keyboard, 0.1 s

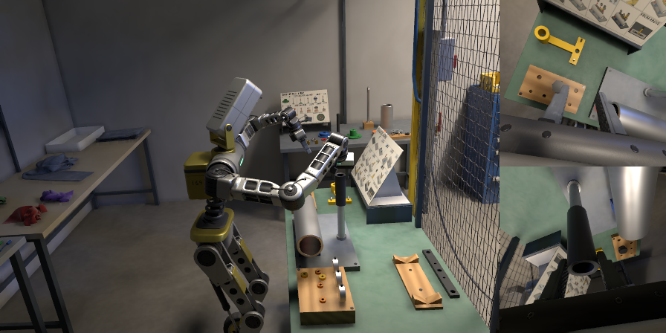R 314 673 1583, 11 88 45, -97 1 23, 43. L 227 675 1956, 41 91 -5, 10 -10 -99, 42. Base. Camera 1775, -3 35 94, 100 10 0

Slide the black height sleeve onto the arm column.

R> f19 x13
